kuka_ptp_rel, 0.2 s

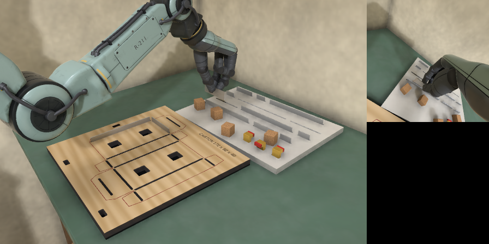R joints -1 31 84 -6 -76 8, 781 5 92, 4 -2 -100, 99 -14 4, 0, tips 19 48 148, 30 65 150, 8 64 149, -13 51 68. Torso joints 623. Base. Camera 142 -534 447, 61 63 -48, 70 -71 -5

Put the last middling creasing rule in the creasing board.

PTP_REL {A1 -0.01, A2 -0.10, A3 0.27, A4 -0.01, A5 -0.12, A6 -0.01}
SET_base({forward -3.3, left 0.0, turn_left 0.00})
